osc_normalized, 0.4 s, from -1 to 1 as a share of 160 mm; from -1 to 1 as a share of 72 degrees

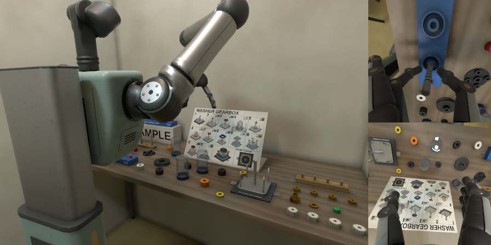R 472 -217 1144, 0 0 -100, 0 100 0, 126, tips 0 -75 145, 23 74 147, 0 74 147, -23 74 147. L 429 223 899, -9 2 -100, 98 -20 -9, 31, tips 0 25 145, 23 -96 135, 0 -23 147, -23 -92 137. Base. Camera -473 -539 1291, 90 38 -22, 38 -92 -3

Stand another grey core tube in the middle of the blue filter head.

[0.000, 0.000, 0.000, 0.000, 0.000, 0.000, -1.00, 0.000, 0.000, 0.000, 0.000, 0.000, 0.000, 0.000, 0.000, 0.000, 0.000, 0.000, 0.000, 0.001, 0.001, 0.114, 0.000, 0.000, 0.000, 0.40, 0.000, 0.018, 0.000, 0.000, -0.035, -0.026, 0.000, -0.017, -0.002, 0.000, -0.034, -0.019, 0.000, 0.000, 0.000]
